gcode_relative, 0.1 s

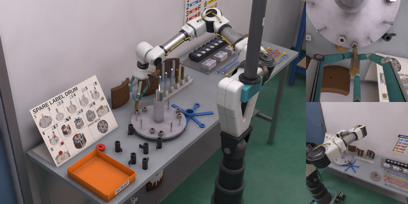R 610 -21 142, 15 8 -99, 29 95 12, 5, tips 0 -17 199, 4 3 199, -4 3 199. Base. Camera -708 1463 1463, 52 -64 -56, -77 -63 1

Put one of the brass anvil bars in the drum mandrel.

G91 G1 X-1.2 Y-0.7 Z-1.6 A0.0 B0.0 C0.0 S16.4
